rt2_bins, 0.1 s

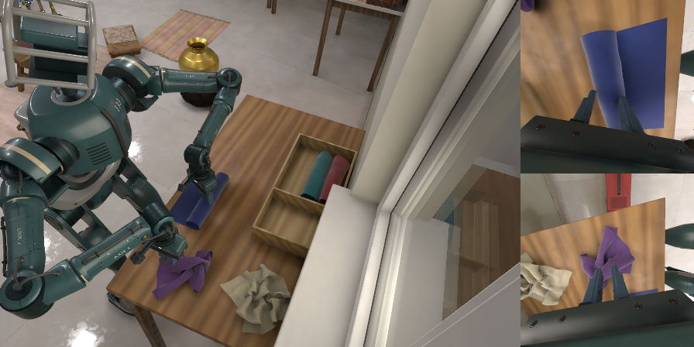R 409 -191 149, 0 0 -100, -100 0 0, 16. L 366 100 62, 11 0 -99, -90 43 -10, 40. Base. Camera 780 -563 1102, -21 62 -76, 92 39 6

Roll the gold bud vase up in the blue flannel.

0 128 128 128 128 128 128 218 126 128 128 128 128 128 162 128 128 128
